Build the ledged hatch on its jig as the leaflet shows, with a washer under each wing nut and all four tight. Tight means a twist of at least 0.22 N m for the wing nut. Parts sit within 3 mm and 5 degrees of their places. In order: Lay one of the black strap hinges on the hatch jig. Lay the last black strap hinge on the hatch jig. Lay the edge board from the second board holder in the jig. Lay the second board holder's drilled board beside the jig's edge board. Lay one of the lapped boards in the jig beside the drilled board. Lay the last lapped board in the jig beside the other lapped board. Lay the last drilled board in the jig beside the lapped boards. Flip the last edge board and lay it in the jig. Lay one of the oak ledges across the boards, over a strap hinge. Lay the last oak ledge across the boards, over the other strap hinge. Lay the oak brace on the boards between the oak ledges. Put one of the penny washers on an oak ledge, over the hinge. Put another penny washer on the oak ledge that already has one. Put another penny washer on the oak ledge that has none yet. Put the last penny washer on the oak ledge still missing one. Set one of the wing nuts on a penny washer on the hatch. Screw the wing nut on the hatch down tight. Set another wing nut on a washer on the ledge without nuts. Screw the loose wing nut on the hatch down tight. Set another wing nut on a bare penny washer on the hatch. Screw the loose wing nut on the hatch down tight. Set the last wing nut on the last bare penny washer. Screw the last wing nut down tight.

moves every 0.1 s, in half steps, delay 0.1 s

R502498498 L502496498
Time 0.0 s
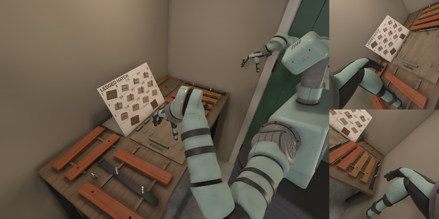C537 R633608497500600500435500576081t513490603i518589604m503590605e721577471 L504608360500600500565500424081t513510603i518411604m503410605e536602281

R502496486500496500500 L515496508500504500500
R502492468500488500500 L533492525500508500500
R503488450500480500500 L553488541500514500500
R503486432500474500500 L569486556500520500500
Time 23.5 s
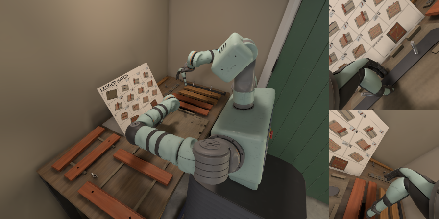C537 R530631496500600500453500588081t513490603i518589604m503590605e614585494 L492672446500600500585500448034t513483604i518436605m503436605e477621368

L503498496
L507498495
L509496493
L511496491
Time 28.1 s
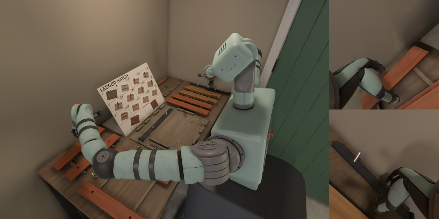C537 R593671550500600500553500585023t513515591i514564591m505537563e629586489 L401659399512599495589487456070t512502604i518419605m503420605e461614330

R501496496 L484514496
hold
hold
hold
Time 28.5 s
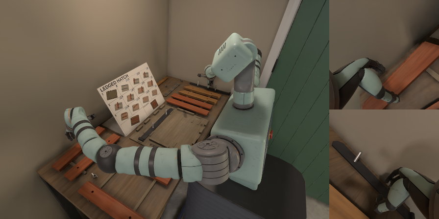C537 R592672550500600500553500585023t513515591i514564591m505537563e629586489 L396662398511599495589488456070t512502604i518419605m503420605e461615334

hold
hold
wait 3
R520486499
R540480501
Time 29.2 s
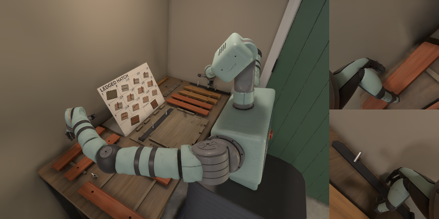C537 R592671550500600500553500585023t513515591i514564591m505537563e629586489 L396662398511599495589488456070t512502604i518419605m503420605e461615334

R540492501500502500500
R528508500
R514508500
hold
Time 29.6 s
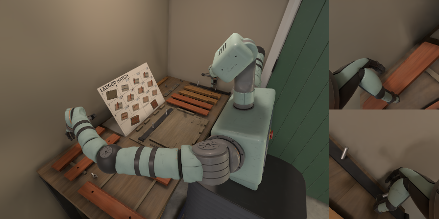C537 R600670551500600500553500585023t513515591i514564591m505537563e631583487 L396662398511599495589488456070t512502604i518419605m503420605e461615334

hold
hold
R504510499
R506522501
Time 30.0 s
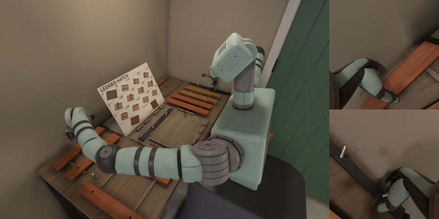C537 R600671551500600500553500585023t513515591i514564591m505537563e631583487 L396663398511599495589488456070t512502604i518419605m503420605e461615334

R504524501
R504522501i499502501
R502522500
R502520500
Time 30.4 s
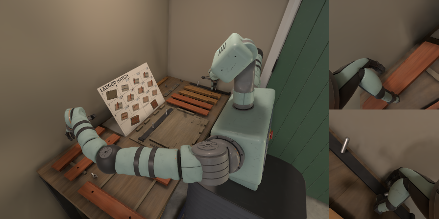C537 R601676551500600500553499585022t513515591i514563591m505537563e630586489 L396663398511599495589488456070t512502604i518419605m503420605e461615334

R502512500
hold
Ri499502500
Rt500502500i500497500
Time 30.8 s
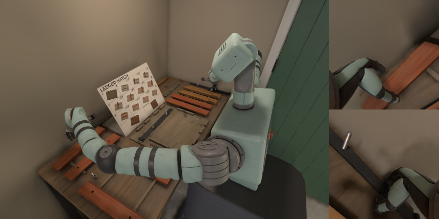C537 R601679551500600501553499585023t513515591i513564592m505537563e629588490 L396662398511599495589488456070t512502604i518419605m503420605e461615334

Rt501505500i501495500
Ri501495500
Rt501504500i501495500
Rt500501500i500495500
Rt500497500i500497500
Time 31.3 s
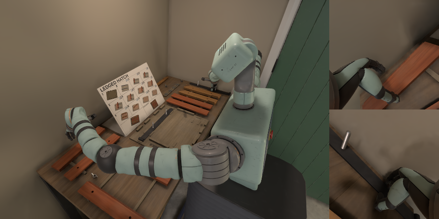C537 R601679551500600501553500585017t514519591i514560592m505537563e629587490 L396662398511599495589488456070t512502604i518419605m503420605e461615334

Rt500505498i501494498m500500499
Rt501513495i502488494m500500497
Rt502519493i504483491
Rm500500497
Rt502520492i502481490m500500497
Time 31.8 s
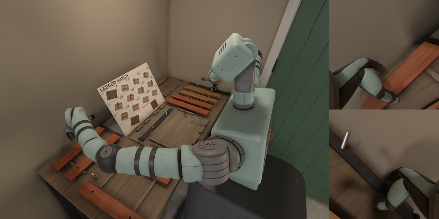C537 R601679551500600500554500584015t515519590i519557591m505537560e629587490 L396662398511599495589488456070t512502604i518419605m503420605e461615334

hold
Ri496482490m500500497
R502494498m500500497
R502472498
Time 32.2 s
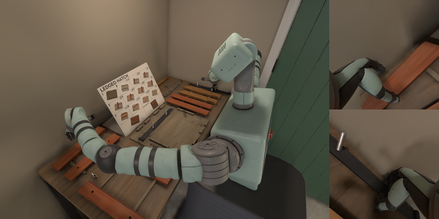C537 R601679551500600500553500585015t513520591i517557592m505537557e629588490 L396663398511599495589488456070t512502604i518419605m503420605e461615334

R502442498
R501410496500498500500t504520490m500500498
R497390492500496500500
R494390483500486500500e529460466
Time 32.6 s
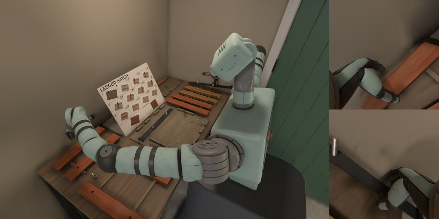C537 R601666551500600500553500585014t513520592i519556592m506537555e632581486 L396662398511599495589488456070t512502604i518419605m503420605e461615334

R491406475500476500500
R488442468500470502500
R486472466500466502500
R485488464500464502500
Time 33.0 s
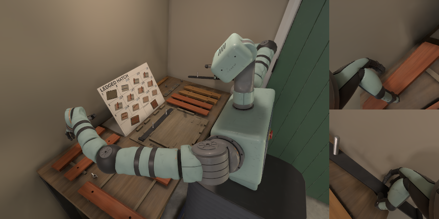C537 R599650546500600500536500593014t513520592i519556592m506537555e638572478 L396662398511599495589488456070t512502604i518419605m503420605e461615334

R485494462500462502500t506520489m500501498
R485496460499462504500
R485496460499462504500
R485494462500464502500
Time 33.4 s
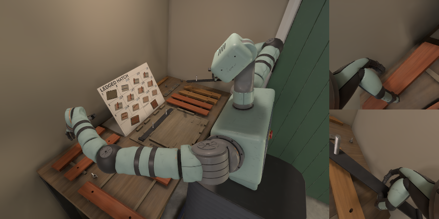C537 R596651539500600500511500599014t513520592i519557592m506537554e642568472 L396662398511599495589488456070t512502604i518419605m503420605e461615334

R485494462500464502500
R485496462499462504500
R487496462499462504500e514500486
R487496462500464502500t507520489i499481489e512500487
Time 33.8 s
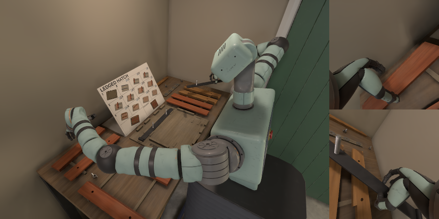C537 R592651530499600499479500598014t513520592i519557592m506538554e645566467 L396662398511599495589488456070t512502604i518419605m503420605e461615334

R485496462500464502500
R485496462498464502500
R485496462498462502500
R485496462500462502500t502519490i504482489
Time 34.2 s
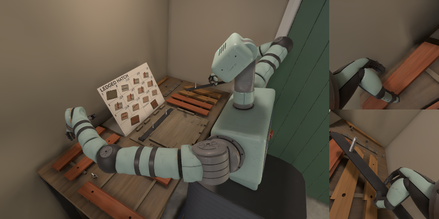C537 R588651522498600498453501588014t519520591i514557593m506538553e647564464 L396662398511599495589488456070t512502604i518419605m503420605e461615334

R485496462500464502500
R485498462498464502500
R485498462498462502500e506508501
R485498462498464502500e527530498
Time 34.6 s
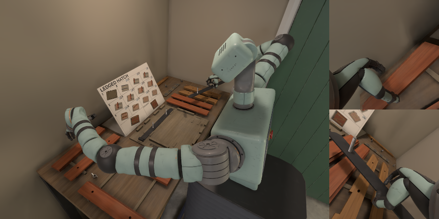C537 R585652514499600498430501571014t519521591i514557593m506538553e646561462 L396662398511599495589488456070t512502604i518419605m503420605e461615334

R485496462497464504500
R483496461497462504500t500519491i504481488
R483496461498462502500
R485496462498462502500
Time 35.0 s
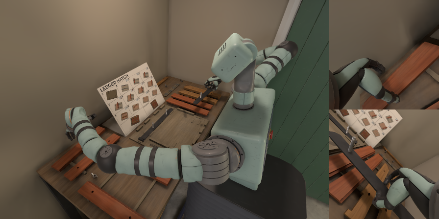C537 R582652506498600496413500549014t518521591i514557593m506538553e653569460 L396662398511599495589488456070t512502604i518419605m503420605e461615334

R483496461498462502500
R483496461498462500500
R485496462498464500500
R485496460496464501500
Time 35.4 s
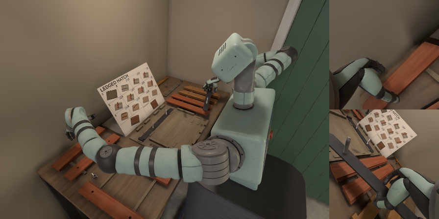C537 R578653498500600496402501522015t517520592i515557593m506538553e656575461 L396662398511599495589488456070t512502604i518419605m503420605e461615334

R485496462496462501500
R485496462498462500500
R483496461498464500500
R483496461498464500500
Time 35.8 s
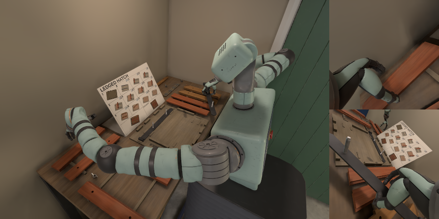C537 R575653490501600494400500493015t517520592i515557593m506538553e656579463 L396662398511599495589488456070t512502604i518419605m503420605e461615334

R485496462498464500500
R485496464498464500500
R485496462496462499500
R485496462496462499500
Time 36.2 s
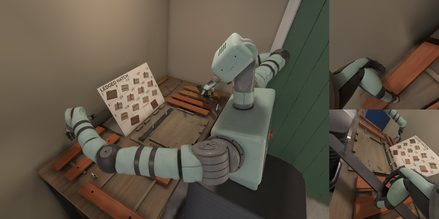C537 R571654482503600494406501466015t517520592i515557593m506538553e653581468 L396662398511599495589488456070t512502604i518419605m503420605e461615334

R485496462498464500500
R485496462498464500500
R485496462498464500500
R485496464498464500500t500519490
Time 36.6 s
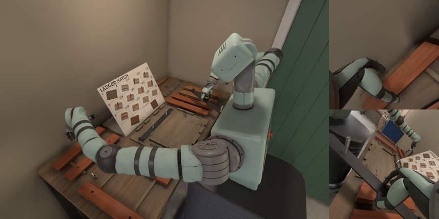C537 R568654475505600494418500443015t517520592i515557593m506538553e648581474 L396662398511599495589488456070t512502604i518419605m503420605e461615334

R485496464498464500500
R485498462498464500500
R485498462498464498500
R485496462500464498500
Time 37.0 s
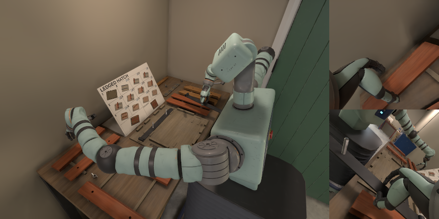C537 R564655466507600495440500420015t516520592i515557593m506538553e641582480 L396662398511599495589488456070t512502604i518419605m503420605e461615334

R485496462500464500500
R485496462498464500500
R487496462498464498500
R487496462500464498500
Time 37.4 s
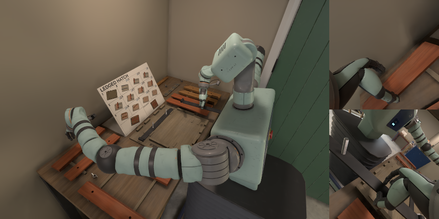C537 R561655458509600497465500407015t516520592i515557593m506538553e631582487 L396662398511599495589488456070t512502604i518419605m503420605e461615334

R485496462500464498500
R485496462498464498500
R485496462498464500500e427496518
R485496462500464500500e425496516
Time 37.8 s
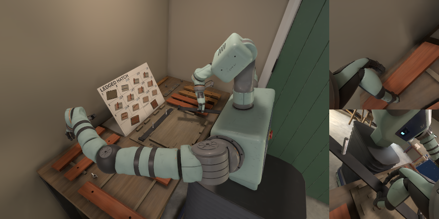C537 R558656450511599499492500400015t516520592i515557593m506538553e618583493 L396662398511599495589488456070t512502604i518419605m503420605e461615334

R485496462500464498500e421500514
R487496462500464498500
R487496462500464500500
R485496462500464500500
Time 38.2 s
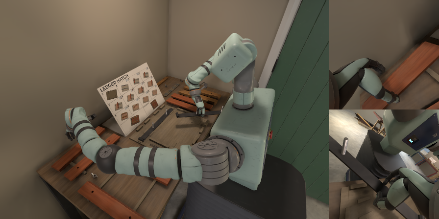C537 R554656443511599502521500402015t516520592i515557593m506538553e602582495 L396663398511599495589488456070t512502604i518419605m503420605e461615334

R487498462500464498500
R485498462500464498500
R481498459500464498500
R476498456500464498500e406502477
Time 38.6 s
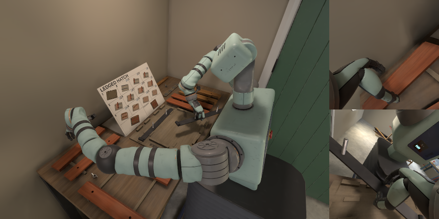C537 R550657434511599506547500412015t516520592i515557593m506538553e584583495 L396662398511599495589488456070t512502604i518419605m503420605e461615334

R470500454500464500500e402502467
R461502448500464500500
R453502445500464500500
R447504444502464500500
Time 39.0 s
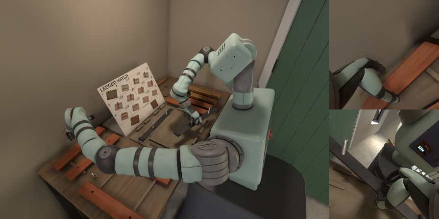C537 R542658424510599508570499429015t516520592i515557593m506538553e563584488 L396663398511599495589488456070t512502604i518419605m503420605e461615333

R449506447502466500500
R463516461500476500500
R479524477500486502500
R493516491e482512483
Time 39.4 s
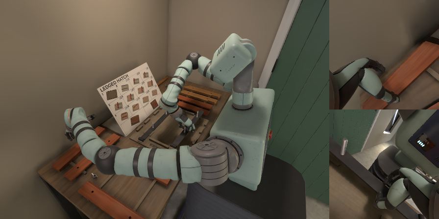C537 R532662414508599511584499446015t516520592i515557593m506538553e544588475 L396663398511599495589488456070t512502604i518419605m503420605e461615333

hold
hold
hold
hold
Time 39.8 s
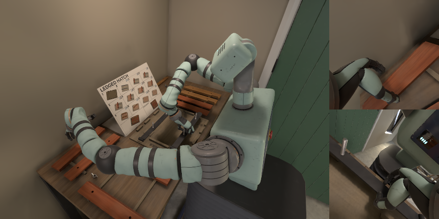C537 R532664413507599511585500447015t516520592i515557593m506538553e542590474 L396663398511599495589488456070t512502604i518419605m503420605e461615333

hold
R504496501
R504496503
Rt501519491i503481488
R504494501
hold
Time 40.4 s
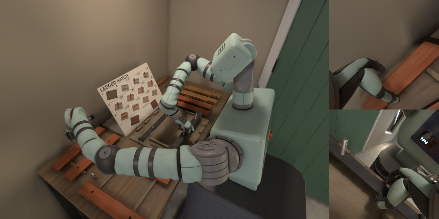C537 R532664414507599511585500447015t515520592i515557593m506538553e542590474 L396663398511599495589488456070t512502604i518419605m503420605e461615333

R502494498502500498500
R502506498502498498500
R502524498502492498500
R502532498503490496500
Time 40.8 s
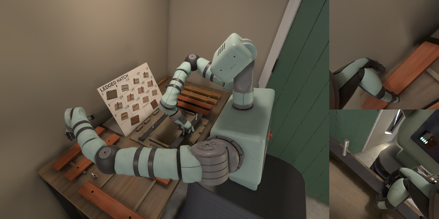C537 R532664414507599511585500447015t515520592i514557593m506538553e542591474 L396663398511599495589488456070t512502604i518419605m503420605e461615333

R502530498503492496500
R504526499500494498500
R504520501
R504512501t500510496i502489495
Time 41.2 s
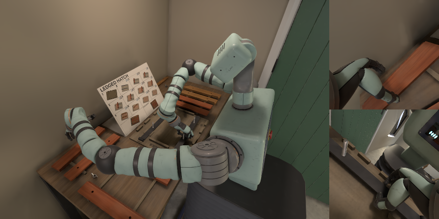C537 R532672413509599513588498453015t515520592i514557593m506538553e539597471 L396663398511599495589488456070t512502604i518419605m503420605e461615333

Rt501500500i500499500
R502496500t500499500i500501500
Rt500498500i500502500
Rt500497500i500503500
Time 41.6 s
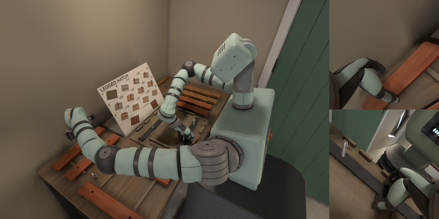C537 R532674413509599513588498453015t515519592i514557593m506538553e539598471 L396662398511599495589488456070t512502604i518419605m503420605e461615333

Rt499497500i499504500
Rt499495499i499507499m500498503
Rt499497499i499505499m500499504
Ri500503499m500499508
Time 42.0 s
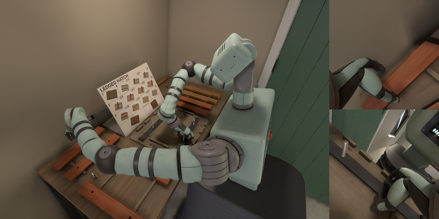C537 R532674413509599513588498453021t514516592i513562593m506537553e539598471 L396663398511599495589488456070t512502604i518419605m503420605e461615334

Rm499500508
R505498505498502502500m499501508
R510500513493504505500m500501503
R515502520489504507500
